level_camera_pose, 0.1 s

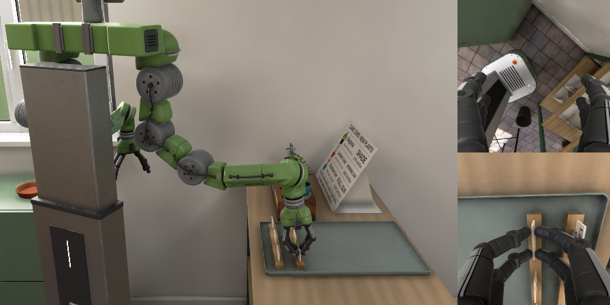R 212 740 1301, 12 99 0, -99 12 1, 4, tips 18 -11 145, 18 9 144, -18 9 145, -18 -9 144. L -413 680 1830, 0 100 0, 82 0 57, 126, tips 18 74 147, 18 -74 147, -18 -74 147, -18 74 147. Base. Camera 797, 0 31 95, 100 1 0
R553685575512599500401512501004t500500500i500500500m500500500r500500500 L397670707500600500582500557126t500500500i500500500m500500500r500500500 B500500500

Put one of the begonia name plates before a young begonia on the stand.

R553686575513599500401513501008t500497501i500506502m500506502r500495502
